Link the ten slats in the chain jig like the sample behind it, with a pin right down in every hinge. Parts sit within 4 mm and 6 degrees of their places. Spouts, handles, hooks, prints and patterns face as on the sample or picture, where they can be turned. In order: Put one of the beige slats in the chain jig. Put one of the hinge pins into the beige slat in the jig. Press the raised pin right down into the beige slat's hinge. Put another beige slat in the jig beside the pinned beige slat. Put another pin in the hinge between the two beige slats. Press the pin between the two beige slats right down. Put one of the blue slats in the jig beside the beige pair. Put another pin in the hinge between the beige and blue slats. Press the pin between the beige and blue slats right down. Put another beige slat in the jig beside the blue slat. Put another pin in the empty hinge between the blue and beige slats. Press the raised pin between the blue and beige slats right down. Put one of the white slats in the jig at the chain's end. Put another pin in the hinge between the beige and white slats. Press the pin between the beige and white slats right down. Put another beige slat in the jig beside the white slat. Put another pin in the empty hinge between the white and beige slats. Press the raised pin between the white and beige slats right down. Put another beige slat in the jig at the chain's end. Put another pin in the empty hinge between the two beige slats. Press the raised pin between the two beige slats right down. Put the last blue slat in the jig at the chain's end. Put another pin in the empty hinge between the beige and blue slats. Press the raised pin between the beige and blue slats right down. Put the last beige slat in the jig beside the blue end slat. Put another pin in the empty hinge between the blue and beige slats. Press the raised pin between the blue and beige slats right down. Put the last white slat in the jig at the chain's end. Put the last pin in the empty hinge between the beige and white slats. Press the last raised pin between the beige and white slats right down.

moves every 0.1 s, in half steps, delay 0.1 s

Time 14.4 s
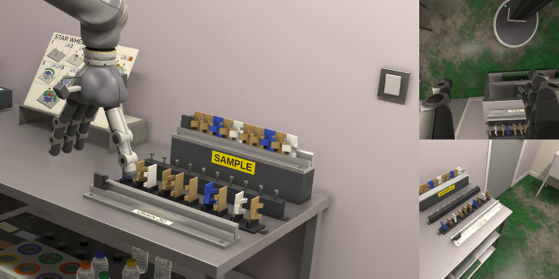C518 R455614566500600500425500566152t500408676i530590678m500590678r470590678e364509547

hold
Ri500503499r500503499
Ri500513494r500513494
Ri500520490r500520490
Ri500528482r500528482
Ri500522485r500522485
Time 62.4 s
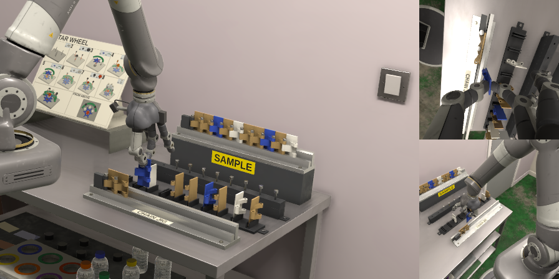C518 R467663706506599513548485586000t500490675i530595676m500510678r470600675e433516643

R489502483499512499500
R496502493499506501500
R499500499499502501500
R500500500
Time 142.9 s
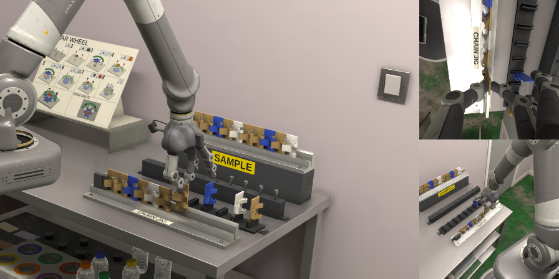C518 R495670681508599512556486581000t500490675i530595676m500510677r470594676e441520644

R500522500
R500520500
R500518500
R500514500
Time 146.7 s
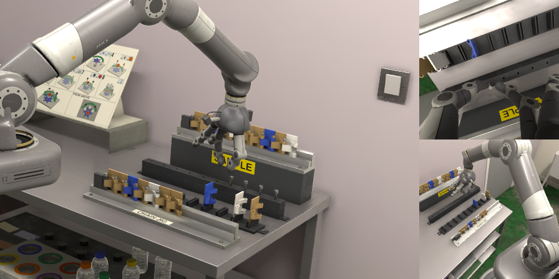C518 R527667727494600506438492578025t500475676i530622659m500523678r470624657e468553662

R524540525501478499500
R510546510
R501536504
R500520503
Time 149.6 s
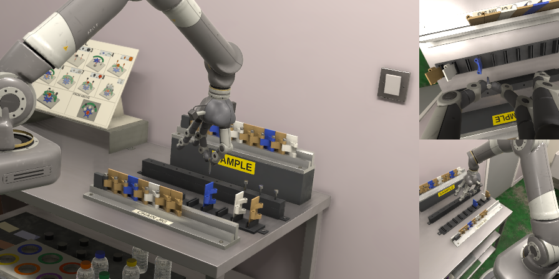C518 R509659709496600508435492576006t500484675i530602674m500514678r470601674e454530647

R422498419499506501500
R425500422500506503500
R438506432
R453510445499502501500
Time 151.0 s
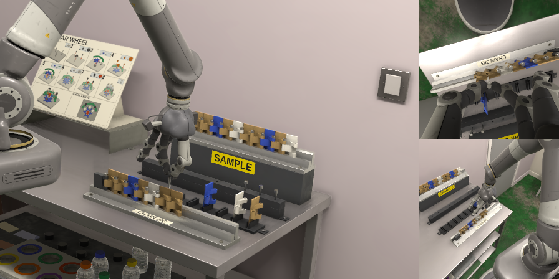C518 R487661685496600507439491579006t500484675i530602674m500514678r470599675e442518636

R501518501
R500520500
R499520499
R500516500
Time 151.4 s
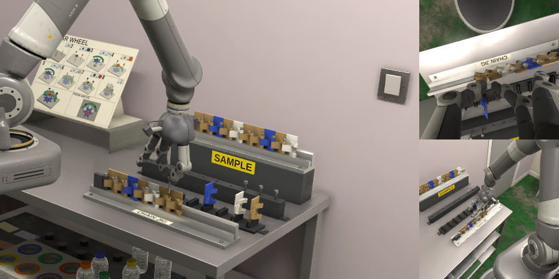C518 R487666685495600507439491579006t500484675i530602674m500514678r470599675e445520637

R501512499
R501510499
R500508500
hold
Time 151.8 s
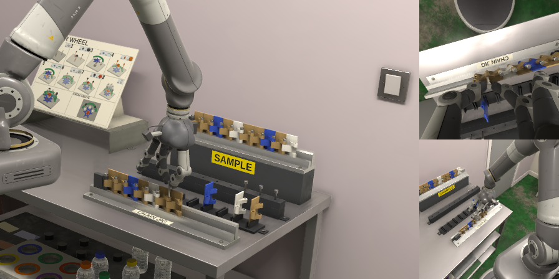C518 R487668685495600507439491579006t500484675i530602674m500514678r470599675e446521638

R500504500
hold
hold
hold
Rt500504499i500503498m500493498
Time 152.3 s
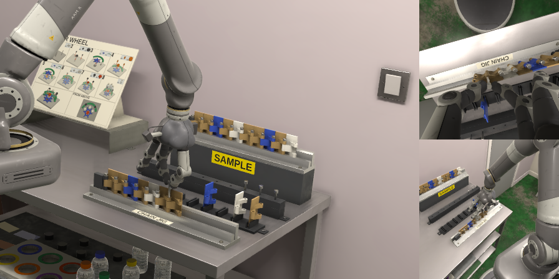C518 R487668685496600507439491579006t500484675i530601674m500514678r470599675e446521638

Rt500501500i500501500m500499500
Rt500498500m500501500
R499500499t500497500m500502500
R500490497503500503500t500497499m500502499
R503480497506500506500t500497500m500503500r500502499
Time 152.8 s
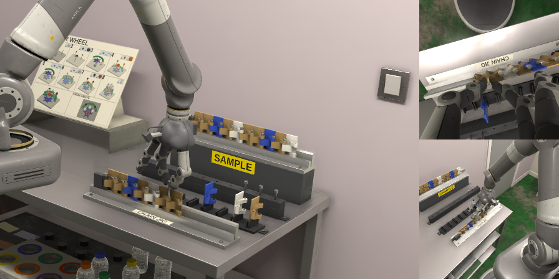C518 R487667685495600508439490579012t500481675i530602674m500516678r470599675e446521637

R507476490507500507500t500499500i500504498r500505497
R509480483510500507500t500499500i500510494m500502500r500511493
R509488480510500507500t500499501i500511493r500517489
R509498480507502507500t500498501i500514489m500501500r500515490
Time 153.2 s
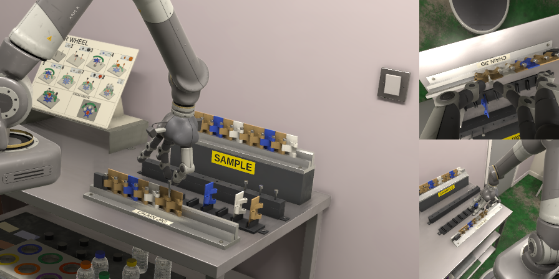C518 R489663682490598514440482578015t500480675i530610669m500519678r470609669e447520630

R506506489506500506500i500511491r500513490
R503510497i500509493e508506500
R500512497i500508493r500505496
R499516499i500509492r500505496
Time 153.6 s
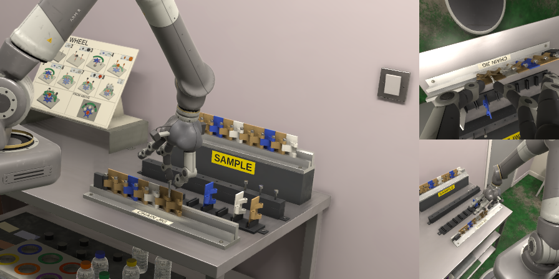C518 R489665680487598517440479577017t500479676i530618663m500519678r470619662e449521629

R497522497i500505496
R500528497i500503497r500504496
R500532497i500505496
R499536499m500501502
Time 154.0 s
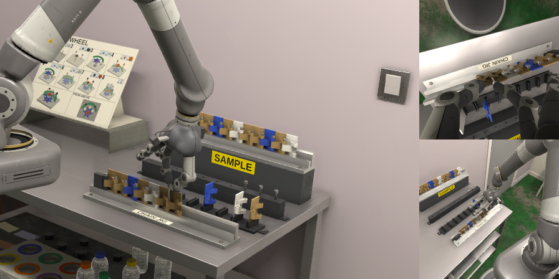C518 R489668680487598518440478577017t500479676i530622660m500519677r470623658e452523629

R499536499
R499536499m500501503
R499544499m500502504
R501552499m500502506
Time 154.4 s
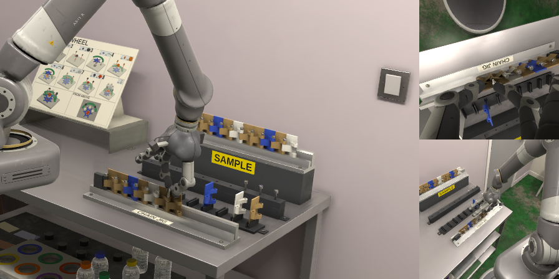C518 R489671680487597519440477577016t500479676i530624657m500519673r470624657e454525629

R503554497
R502554496m500503510
hold
R507504504499500501500t500495500m500509511
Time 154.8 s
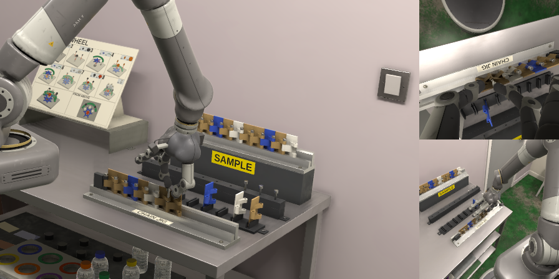C518 R489671680487597521440475576017t500479676i530624657m500519672r470624657e455525628

Rm500510512
Rm500510507
R496512501
Rm500499500
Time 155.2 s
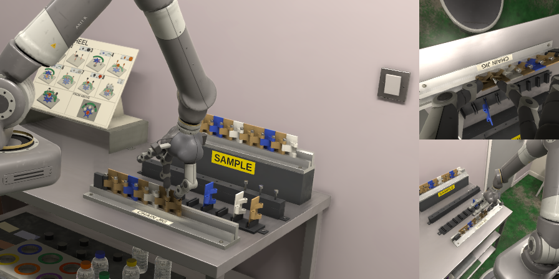C518 R490671681485597521441474576034t500474676i530624657m500531684r470624657e455525627

Rm500496498
Rm500494496
Rm500492496
Rm500491496
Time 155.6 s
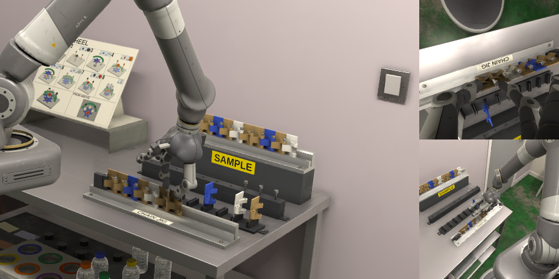C518 R490671681486597520441475576032t500474676i530624657m500529681r470624657e455525627

Rm500492496
Rm500493496
R500498500m500494497
R496492507
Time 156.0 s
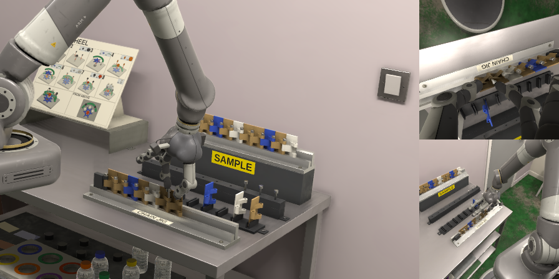C518 R489671681486597520441475577026t500474676i530624657m500523677r470624657e455525628

R494480511499500499500
R494468511m500500501
R496462507497500500500m500502501
R497460503m500503501
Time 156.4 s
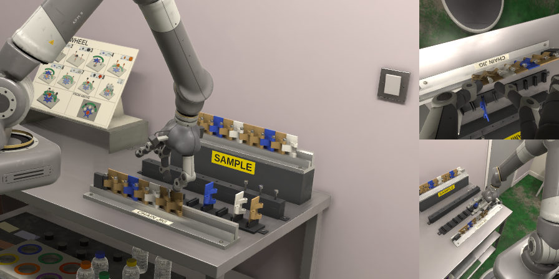C518 R488665683486597519440477577024t500474676i530624657m500522677r470624657e450522628

R500466500497502500500
R503482494
R506500489499500499500
R509512486
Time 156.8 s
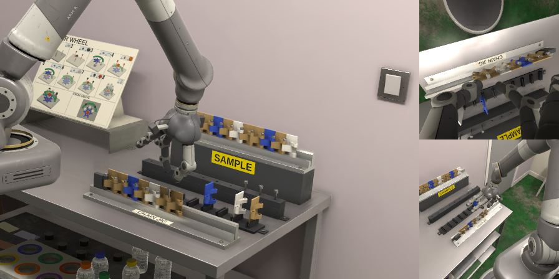C518 R489661682487598518441478578026t500474676i530624657m500523678r470624657e447519628

R506514489
R503510494
hold
hold
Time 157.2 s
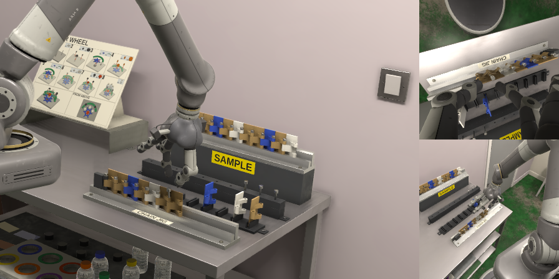C518 R490663680487598517441478578026t500474676i530624657m500523678r470624657e448520628

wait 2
Rt500501500m500499500
Rt500505498i500498501m500493498r500498502
Rt500502500i500500499m500499500r500501500
Rt500504499i500500499m500495499r500500501
R500500500499500501500t500512496i500496503m500483494r500495504
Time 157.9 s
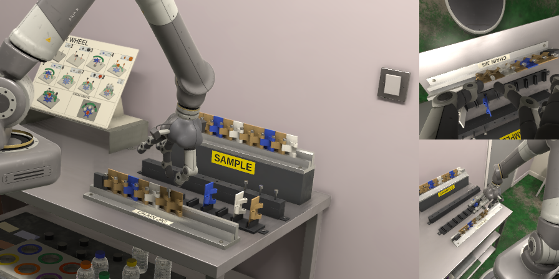C518 R490663680487598517441478578020t500477675i530623657m500520677r470625657e448520628

Rt500500501i500501499m500499500r500499500
Rt500507498i500500501m500490497r500497502
Rt500496502i500502499m500509504r500504497
Ri500502499
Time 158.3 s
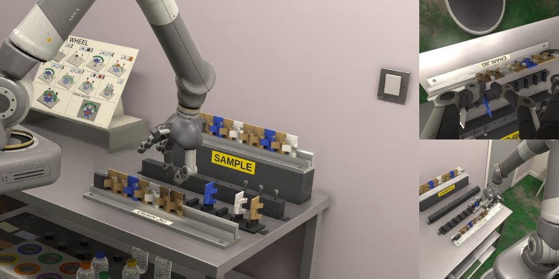C518 R490663680487598517441479578006t500482674i530624658m500512675r470622659e448521628

hold
hold
hold
R499506499
R499516499
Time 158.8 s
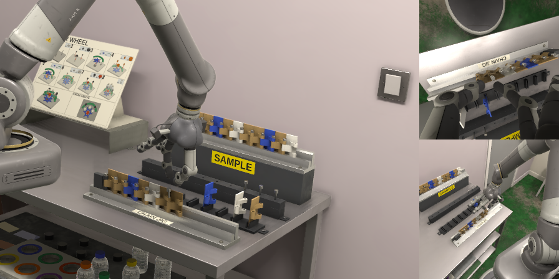C518 R490663680487598517441479578017t500479675i530625657m500519678r470625657e449521628

R499524499
R497526500500500497500
R497522500
R499518499
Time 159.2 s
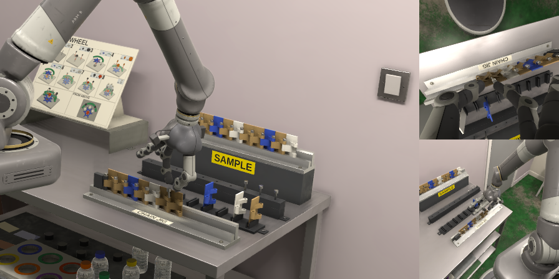C518 R489668680488598517441479578017t500479675i530625657m500519678r470625657e452523629

R500516497
R502516496
R500518497
R500524497
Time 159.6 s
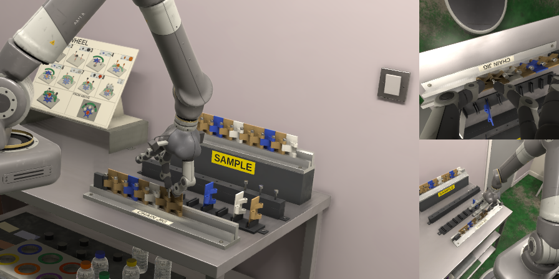C518 R489670680488598517441479578018t500479675i530625657m500520677r470625657e454524629

R501528499
R501528499m500500502
R499528499
R500528500m500501503
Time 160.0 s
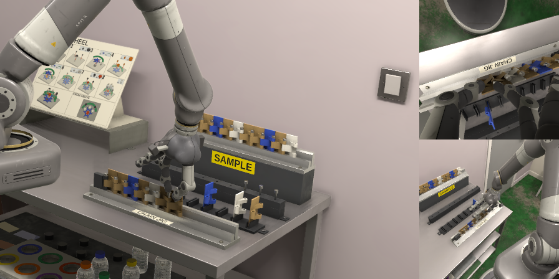C518 R489674679488598518441478578016t500479675i530625657m500518676r470625657e456526629

R500526500
R499524499m500503504
R499526499
Rm500504505
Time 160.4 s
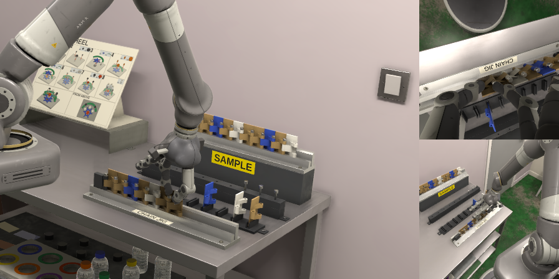C518 R490675680488598519441478577016t500479675i530625657m500518676r470625657e457527629

hold
Rm500504506
R497522500m500505506
R497510500
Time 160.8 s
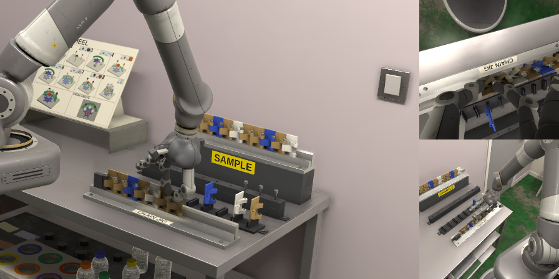C518 R490675680488597519441478577016t500479675i530625657m500518677r470625657e457527628

R497494500m500506506
R501468504494498500500
R511446514496494498500
R532454536497488497500m500497497
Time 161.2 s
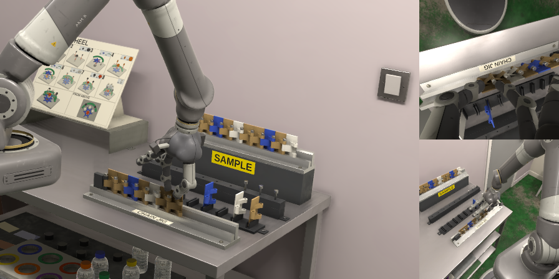C518 R491668681488598516439479577022t500479675i530625657m500524682r470625657e452523629

R554478559497480497500m500496496
R572496578496474498500
R577502584496472498500
R571506576497474497500
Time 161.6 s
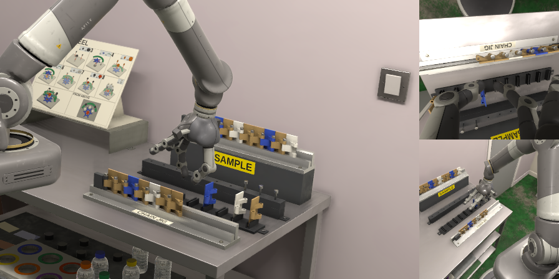C518 R505665696486598511426482565018t500479675i530625657m500520679r470625657e460532638

R561516563499480496500
R540534542499488496500e529544539
R518548519500494497500e522536529
R506540506
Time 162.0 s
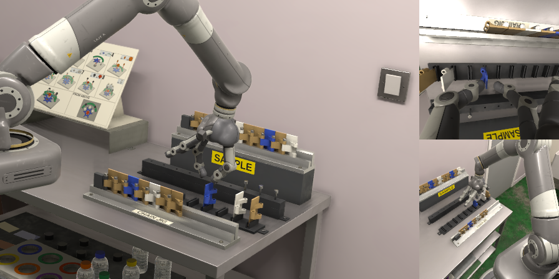C518 R514672706487599508419484556018t500479675i530625657m500520678r470625657e468542646

R501522499
R499508499
hold
hold
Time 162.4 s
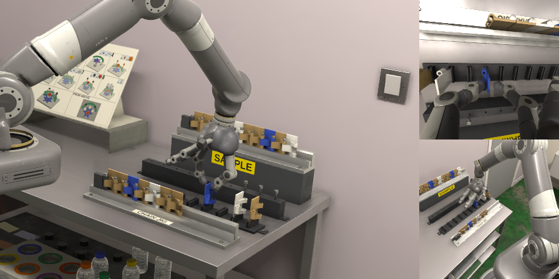C518 R514675706487599509419484556018t500479675i530625657m500520678r470625657e469544647

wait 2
Rt500504500m500494499
R499502501500498500500
R499504501m500494500
Rt500504500m500495500
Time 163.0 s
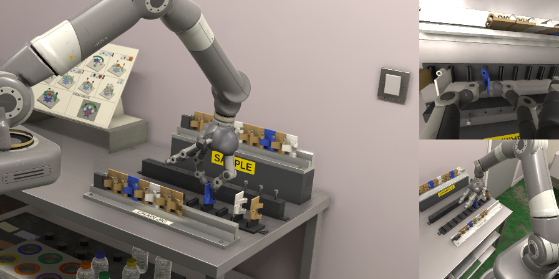C518 R514675706487599509418484556010t500481675i530625657m500515678r470625657e469544647

R500502500t500504500m500496500
R500502500t500504500m500495500
R500504500t500504500m500495500
R500502500t500504500
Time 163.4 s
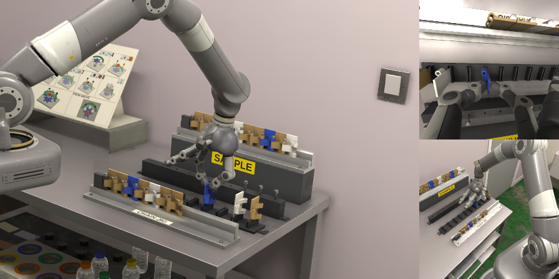C518 R514676706487599509418484556002t500485675i530625657m500511678r470625657e469544647

R500494500t500507497i500498502m500488494r500498501
R500482500t500515493i500495505m500475486r500495504
R499462499500502500500t500522488i500491508m500465478r500492506
R497444494500504500500i500491507r500492506
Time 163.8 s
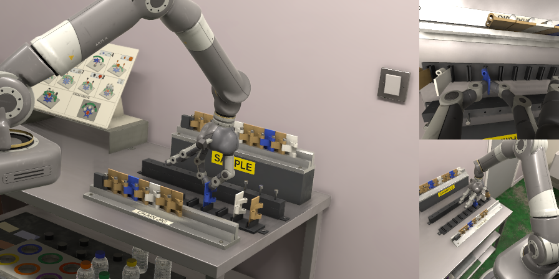C518 R514673706487599509419484556000t500487675i530622660m500509678r470621660e467542646

R488446481500514500500t500522489i500492506m500465479r500492506
R478460466500528500500i500492506r500492505
R466478447499548501500i500492505r500492505
R460488436499564501500i500492505r500492505
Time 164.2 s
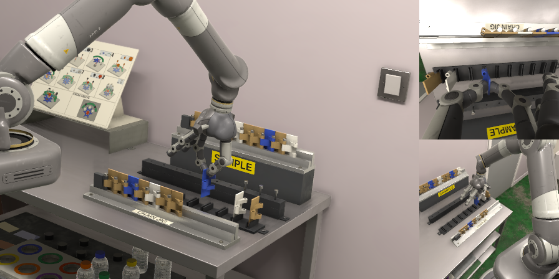C518 R511663701489599511429485568000t500488675i530612667m500508677r470611667e459532641

R474494441500576500500r500492505
R494496456500582500500i500493504r500492504
R509500466499582501500r500492504
R515502472499582501500i500494503r500493504
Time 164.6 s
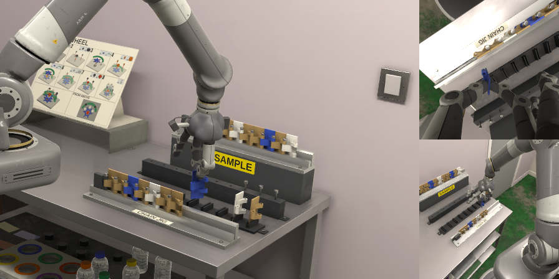C518 R507662689497599515479485597000t500488675i530603673m500508677r470602672e451524639

R508502468499582501500
R499500462499580501500i500497501r500496503
R485502456500566500500i500497501
R475504457500548500500
